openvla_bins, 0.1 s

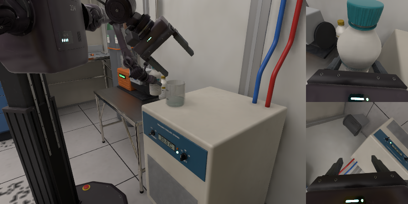R 69 -116 543, 72 59 37, -69 52 50, 87. L 15 -130 1304, 55 24 80, 78 19 -59, 82. Camera 1184, -3 -93 -36

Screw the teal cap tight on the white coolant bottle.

127 127 126 117 124 121 209 130 137 144 128 124 126 167
